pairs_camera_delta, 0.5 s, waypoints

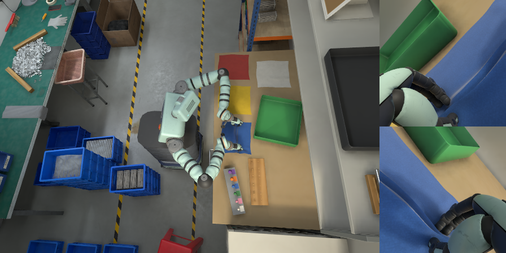R 333 161 1603, 13 36 92, 99 2 -15, 14, tips 14 32 101, 18 57 104, 4 60 104. L 347 -10 1669, 13 36 92, -99 -2 15, 17, tips 14 -29 102, 17 -55 103, 3 -62 104. Base. Camera 1592, -13 -36 -92

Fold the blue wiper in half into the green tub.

R: position x=-2 y=+0 z=+1 rotation rx=+0.0 ry=-0.1 rz=+0.0 grip=+30 thumb thumb_x=-2 thumb_y=-21 thumb_z=+3 index index_x=+0 index_y=+13 index_z=+1 middle middle_x=+0 middle_y=+9 middle_z=+1 | L: position x=-1 y=+0 z=+1 rotation rx=+0.0 ry=+0.1 rz=+0.0 grip=+4 thumb thumb_x=-1 thumb_y=+6 thumb_z=+2 index index_x=+0 index_y=-1 index_z=+1 middle middle_x=+0 middle_y=+4 middle_z=+1 | base forward=+0 left=+0 turn_left=+0.0
